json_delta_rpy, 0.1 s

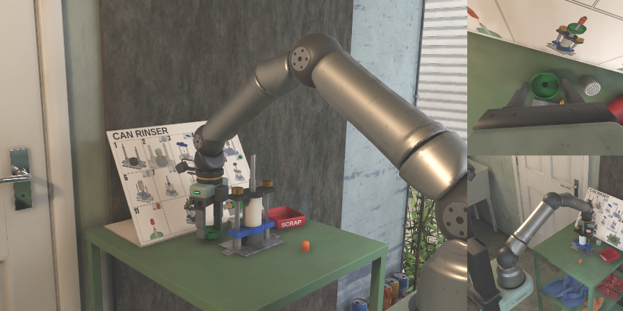R 667 -25 28, 0 0 -100, 32 -95 0, 68. Camera -201 701 450, 72 -67 -20, -68 -73 1

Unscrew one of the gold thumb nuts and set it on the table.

{"arm": {"position": {"x": 0.4, "y": -0.2, "z": 5.3}}}
